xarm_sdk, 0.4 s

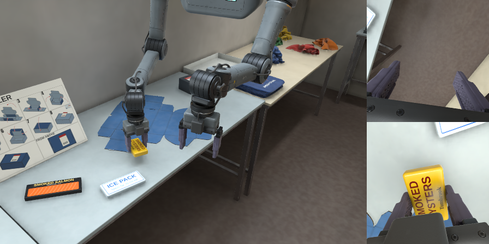R 368 -198 69, 0 0 -100, 78 -63 -1, 60. L 561 121 278, 0 0 -100, 0 100 0, 94. Base. Camera 1305 325 818, -81 -28 -51, -36 93 5
right.set_servo_cartesian([368.4, -198.3, 69.1, -179.7, -0.1, 50.9])
right.set_gripper_position(539)
left.set_servo_cartesian([561.2, 121.2, 278.0, -180.0, 0.0, -180.0])
left.set_gripper_position(850)
base.move(0.0, 0.0, 0.0)

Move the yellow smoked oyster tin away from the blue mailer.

right.set_servo_cartesian([419.4, -280.5, 69.8, -179.9, 0.1, 58.3])
right.set_gripper_position(504)
left.set_servo_cartesian([561.4, 121.1, 278.1, -180.0, 0.0, -180.0])
